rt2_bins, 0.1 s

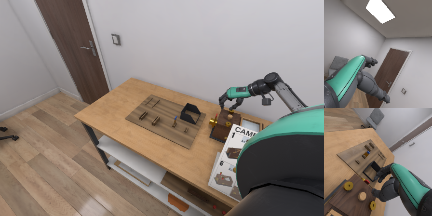R 374 -605 199, 17 -5 -98, 78 61 10, 25, tips 15 27 124, 24 67 126, 6 67 125, -10 40 66, -22 39 59. L 380 459 682, 69 -71 -15, -69 -58 -44, 96, tips 15 12 123, 21 -106 124, 4 -106 125, -13 -107 122, -28 -104 102. Base. Head -30 41. Camera 75 -42 665, 65 -37 -66, -50 -87 0

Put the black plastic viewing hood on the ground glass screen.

0 128 128 128 128 128 128 189 128 128 128 128 128 128 128 128 128 128 128 128 128 128 128 128 128 128 128 128 128 0 128 128 128 128 128 128 128 128 128 128 128 128 128 128 128 134 133 126 128 128
